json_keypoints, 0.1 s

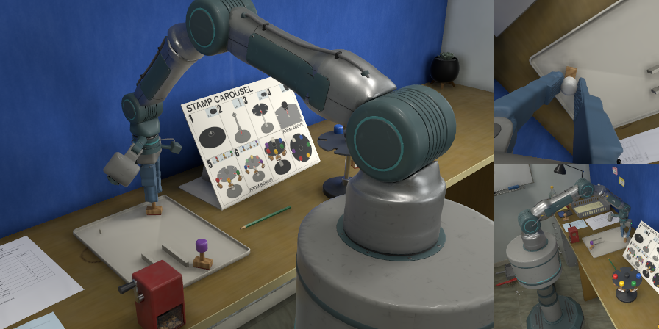R 713 109 64, 0 0 -100, -77 64 0, 24. Base. Camera -465 636 755, 74 -52 -43, -58 -81 -1
{"arm": {"points": [713.7, 109.8, 184.3, 730.2, 95.3, 64.3, 696.6, 123.2, 64.3]}, "base": [0.0, 0.0, 0.000]}

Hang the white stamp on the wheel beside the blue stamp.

{"arm": {"points": [705.5, 92.8, 218.6, 713.0, 86.1, 98.6, 697.0, 98.0, 98.6]}, "base": [0.2, 0.2, 0.000]}
